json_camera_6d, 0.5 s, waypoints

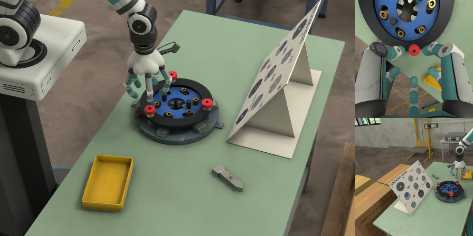R -89 -85 1771, 2 73 68, -44 62 -65, 65, tips 0 -41 147, 39 -13 147, 24 33 147, -24 33 147, -38 -12 146. Base. Camera 2108, -2 -73 -68
{"arm": {"position": [-0.089, -0.085, 1.771], "rotation": [0.897, 0.284, -0.338, -0.441, 0.619, -0.650], "gripper": 0.065, "thumb": [0.000, -0.041, 0.147], "index": [0.039, -0.013, 0.147], "middle": [0.024, 0.033, 0.147], "ring": [-0.024, 0.033, 0.147], "little": [-0.038, -0.012, 0.146]}, "base": [0.000, 0.000, 0.000]}

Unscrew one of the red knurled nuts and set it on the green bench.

{"arm": {"position": [-0.089, -0.075, 1.780], "rotation": [0.700, 0.473, -0.536, -0.714, 0.487, -0.503], "gripper": 0.055, "thumb": [0.000, -0.036, 0.147], "index": [0.033, -0.011, 0.147], "middle": [0.021, 0.029, 0.147], "ring": [-0.021, 0.029, 0.147], "little": [-0.033, -0.011, 0.146]}, "base": [0.000, 0.000, 0.000]}
